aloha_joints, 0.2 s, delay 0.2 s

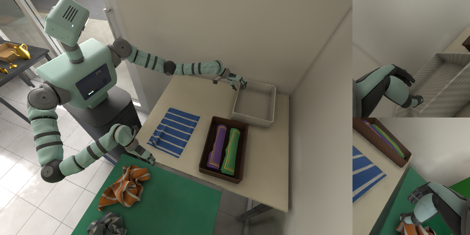R joints 60 47 -52 114 60 -101 101, 544 -127 81, 6 0 -100, 100 0 6, 34, tips 13 16 105, 17 63 105, 3 63 105. L joints 53 40 16 50 44 -44 -1, 736 526 121, 46 10 -88, -86 -19 -47, 34, tips 13 -16 105, 18 -63 106, 3 -63 105. Torso joints 176. Base. Camera 881 -292 838, -39 47 -79, 82 56 -7
[0.926, 0.690, 0.272, 0.881, 0.771, -0.770, -0.010, 0.43, 0.013, -0.016, 0.105, 0.018, -0.063, 0.106, 0.003, -0.063, 0.105, 1.039, 0.825, -0.904, 1.989, 1.050, -1.771, 1.765, 0.42, 0.013, 0.016, 0.105, 0.017, 0.063, 0.105, 0.003, 0.063, 0.105, 0.176, 0.000, 0.000, 0.000]

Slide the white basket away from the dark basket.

[0.916, 0.676, 0.261, 0.841, 0.772, -0.706, -0.050, 0.50, 0.013, -0.012, 0.105, 0.018, -0.066, 0.106, 0.003, -0.066, 0.105, 1.040, 0.825, -0.905, 1.988, 1.050, -1.770, 1.765, 0.42, 0.012, 0.016, 0.105, 0.018, 0.063, 0.105, 0.003, 0.063, 0.105, 0.176, 0.000, 0.000, -0.001]
